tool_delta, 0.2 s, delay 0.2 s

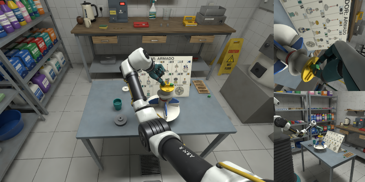R 144 459 544, 69 68 -24, 6 27 96, 1, tips 15 34 125, 16 56 126, 7 45 63, -10 43 56, -22 42 51. Base. Head -18 42. Camera 733, 1 70 72, 100 -1 0

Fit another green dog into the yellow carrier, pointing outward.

R499497503477522520499t503512497i502488496m500500500r500500500l500500500 B500500500
